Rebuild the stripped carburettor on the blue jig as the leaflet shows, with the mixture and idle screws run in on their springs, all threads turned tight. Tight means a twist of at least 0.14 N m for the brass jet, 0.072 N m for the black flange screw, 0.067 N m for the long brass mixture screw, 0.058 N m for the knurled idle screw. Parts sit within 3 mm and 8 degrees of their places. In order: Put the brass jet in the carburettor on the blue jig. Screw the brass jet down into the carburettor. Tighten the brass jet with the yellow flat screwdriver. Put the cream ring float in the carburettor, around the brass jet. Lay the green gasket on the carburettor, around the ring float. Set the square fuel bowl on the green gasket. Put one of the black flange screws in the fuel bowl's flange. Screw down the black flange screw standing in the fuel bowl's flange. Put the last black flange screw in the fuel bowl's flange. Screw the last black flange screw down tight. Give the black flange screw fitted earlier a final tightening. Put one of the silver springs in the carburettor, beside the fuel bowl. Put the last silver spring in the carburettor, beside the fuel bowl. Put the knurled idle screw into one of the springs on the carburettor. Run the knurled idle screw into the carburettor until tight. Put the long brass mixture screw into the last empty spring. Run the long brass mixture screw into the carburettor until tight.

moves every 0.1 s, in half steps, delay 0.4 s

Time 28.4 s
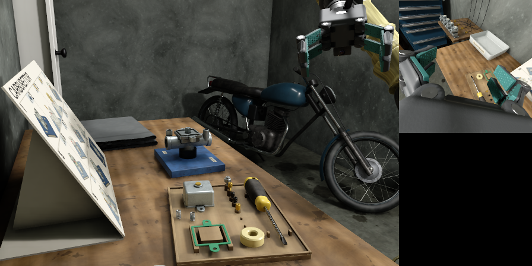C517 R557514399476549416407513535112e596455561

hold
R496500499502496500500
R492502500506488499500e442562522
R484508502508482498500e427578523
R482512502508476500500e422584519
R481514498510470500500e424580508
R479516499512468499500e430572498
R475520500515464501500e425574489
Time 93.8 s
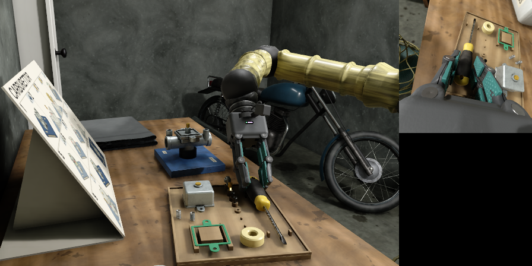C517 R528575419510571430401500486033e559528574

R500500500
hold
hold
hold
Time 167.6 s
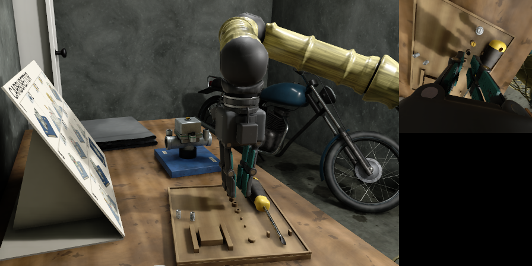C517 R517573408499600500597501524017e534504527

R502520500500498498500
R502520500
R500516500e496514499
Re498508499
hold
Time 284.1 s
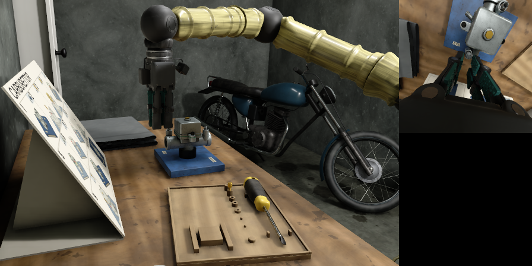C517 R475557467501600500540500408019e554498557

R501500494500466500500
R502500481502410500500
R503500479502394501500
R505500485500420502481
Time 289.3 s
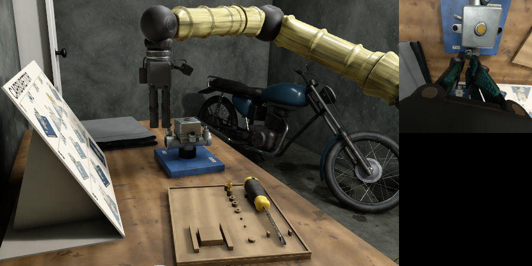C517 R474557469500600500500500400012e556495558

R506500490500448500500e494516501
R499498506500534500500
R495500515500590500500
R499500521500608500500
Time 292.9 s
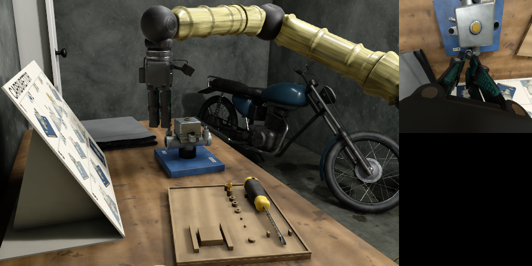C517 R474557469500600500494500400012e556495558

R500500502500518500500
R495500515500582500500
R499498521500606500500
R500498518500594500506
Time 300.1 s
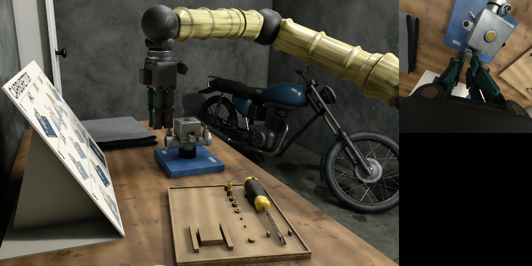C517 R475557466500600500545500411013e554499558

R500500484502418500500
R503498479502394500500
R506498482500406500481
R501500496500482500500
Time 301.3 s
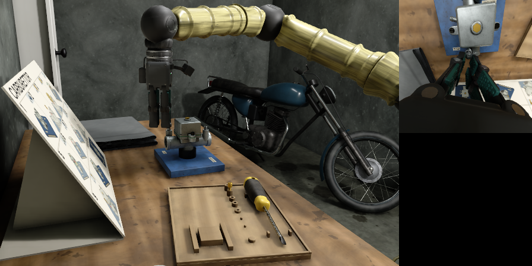C517 R474557470500600500487500401013e556495558

R502498500500500500500
R495498514500572498500
R496498519500604500500
R500498518500604500506
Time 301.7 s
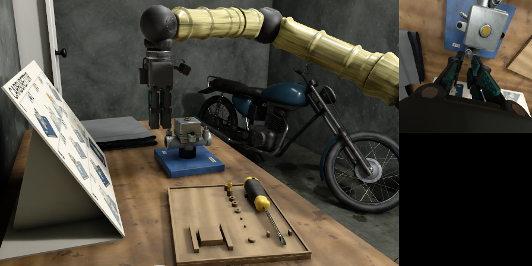C517 R474557467500600500536500407019e554498558

R501498506500536500500
R500498490500450500500
R502500481502404500500
R504500481502392501500
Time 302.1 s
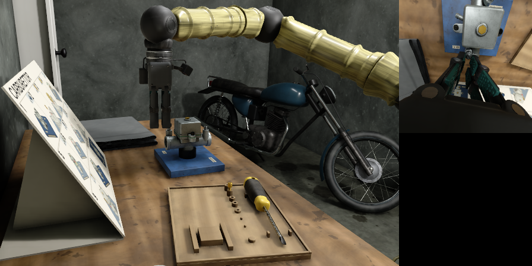C517 R474557469500600500504500400012e555496558

R505500486500432502481
R500498502500518500500
R495498515500582498500
R496498519498606500500e512488507
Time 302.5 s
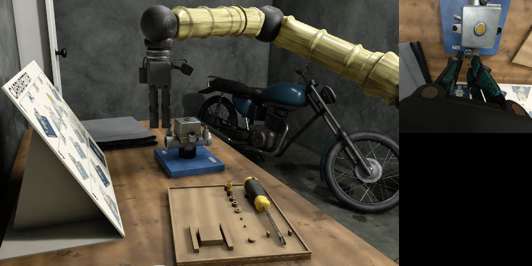C517 R474557468500600500520500402019e555497558

R500498518500594500506
R501498504500518500500
R499498486502438500500
R501500479502400500500
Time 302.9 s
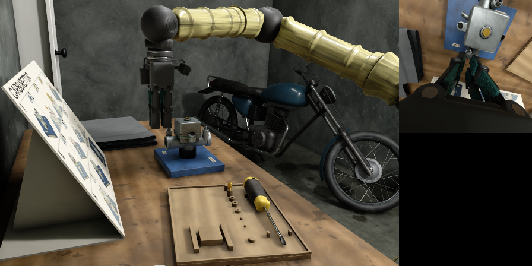C517 R474557468500600500520500402012e555497558

R505500478500394500481
R506500490500448500500
R499500506500534500500
R497500515500590500500
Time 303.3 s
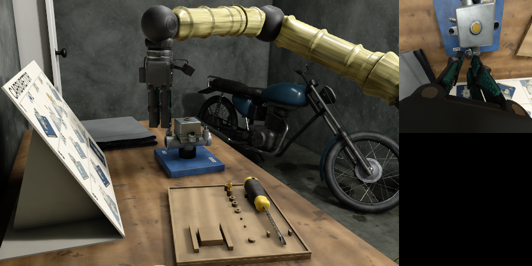C517 R474557469500600500504500400019e555496558

R499500521500606500500
R502500516500582500506
R502498500500502500500
R501498485502428500500
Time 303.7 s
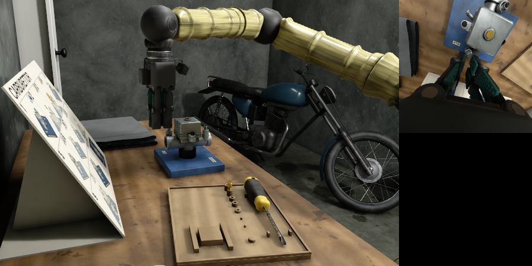C517 R474557467500600500534500406012e554498558

R501500479502398500500
R506500480500394500481e487524497
R505500486500428500500e492520500
R503500495500472502500
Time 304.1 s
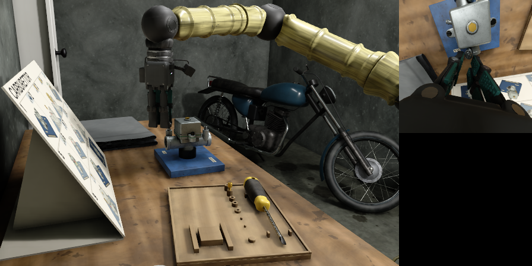C517 R474557470500600500490500401019e556495559

hold
R500500500500504500500
R498500507500536500500
R495500514500578500500
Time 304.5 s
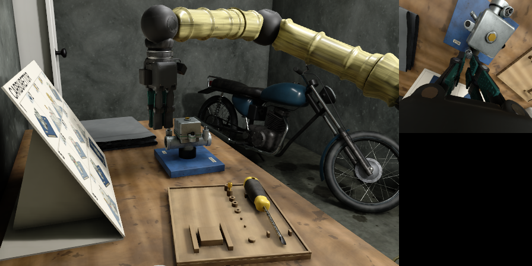C517 R475557466500600500555500416013e554499558

R496500517500602500500
R499500521500608498500
R502500516500586500500
R502500508502546500500
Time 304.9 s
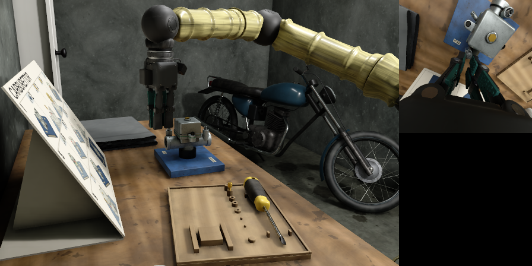C517 R475557466500600500547500412012e554499558

hold
R500500500500502500500
hold
hold
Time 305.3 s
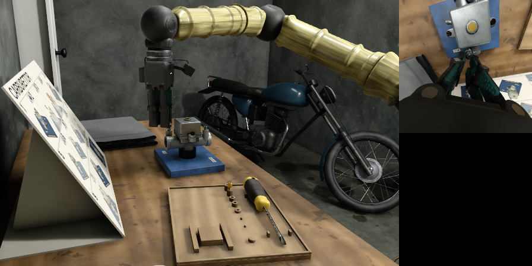C517 R474557470500600499477499403013e557495559

R498500490500456500510
R498500482500410500506
R501500479500392502500
R505498478500392502500
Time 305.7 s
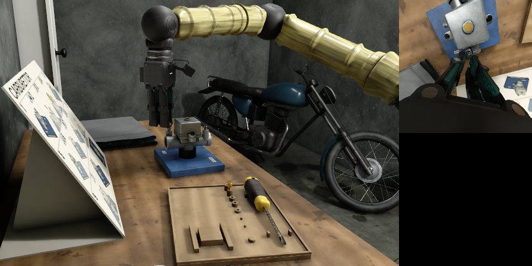C517 R475557471500600500472500404012e557495559

R506500484500420502500
R502500493500464500500
R501498498500490500500
hold
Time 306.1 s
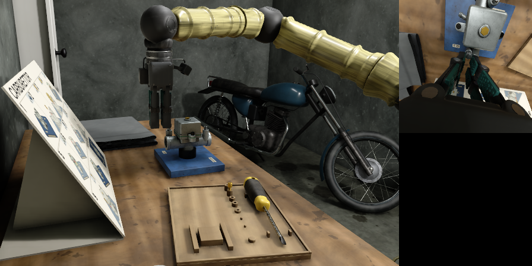C517 R474557468500600500523500403012e555497558

hold
hold
R500500500500502500481
hold
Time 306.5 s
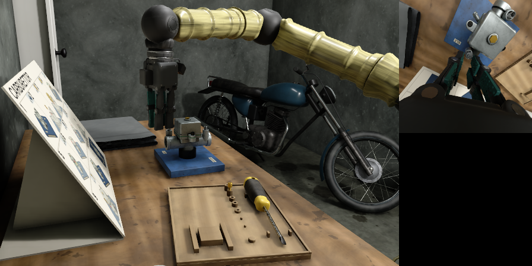C517 R475557466500600500557500418018e554499557

hold
hold
R500498500500510500500
R498498509498548500500
R495498515498588500500
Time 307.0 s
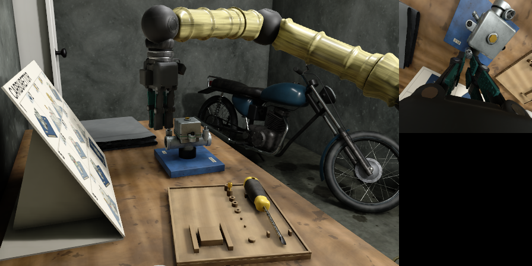C517 R475557466500600500557500417013e554499557

R498500519500606498500e510488506
R500500518500606498500
R501498514500574500500
R501498506502534500510
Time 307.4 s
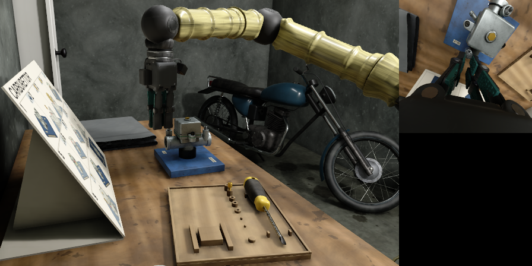C517 R475557467500600500543500410012e554498558

R500498500502508500506
hold
hold
hold
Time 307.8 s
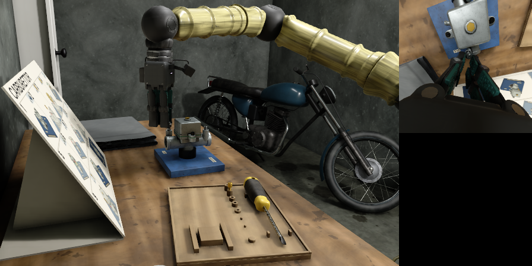C517 R474557470500600499479499402013e557496559

hold
R500500492500454500500
R500500484500410500500
R501502479500394502500
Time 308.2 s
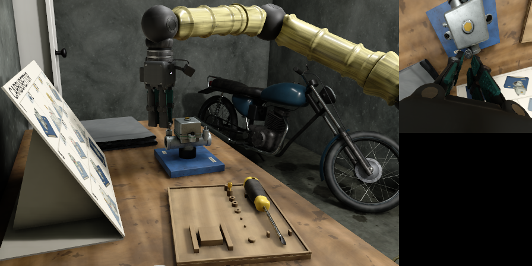C517 R474557471500600500472500404019e557495559

R505500478502392501500
R506498484502420500500
R504498493500464500500
R501500498
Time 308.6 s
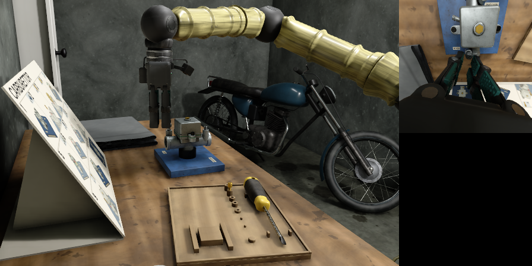C517 R474557468500600500514500401019e555497559

hold
hold
hold
R500500500500500500481
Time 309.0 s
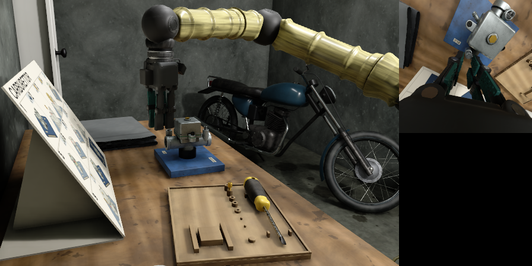C517 R475557466500600500557500418019e554499558

hold
hold
hold
R500498502500510500500
R498498509500550500500
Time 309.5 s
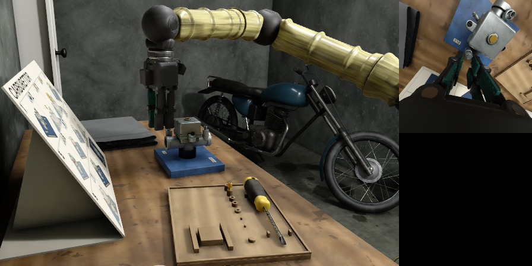C517 R475557466500600500557500418015e554499558

R495500515500588500500
R496498517500604500500
R498498519500606500500
R501498514500576500500e510492506
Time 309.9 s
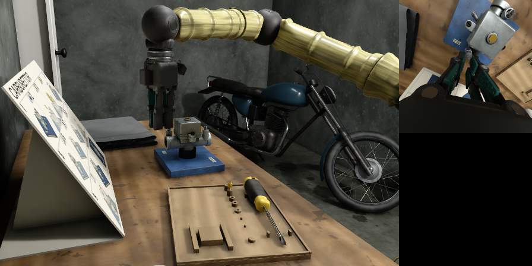C517 R475557466500600500551500414012e554499558

R501498506502534500510
R500498502502508500506
hold
hold
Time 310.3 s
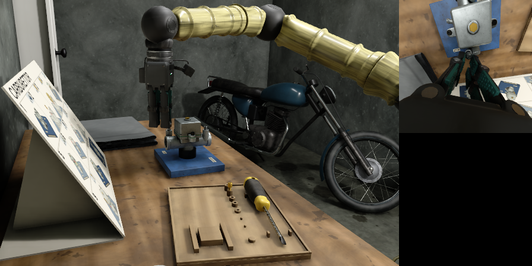C517 R474558470500600499479499402013e556495559

hold
hold
R500480498
R503460495500502500500
